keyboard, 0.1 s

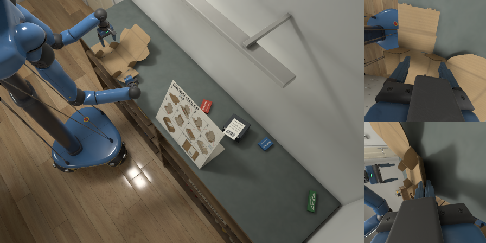R -373 1522 1082, -30 50 81, 33 86 -40, 7. L -522 1474 1346, -4 100 -3, 78 5 62, 76. Base. Camera 1574, -2 89 45, 100 2 0

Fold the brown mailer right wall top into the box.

R> x7 L> a3 f5 s1 z8
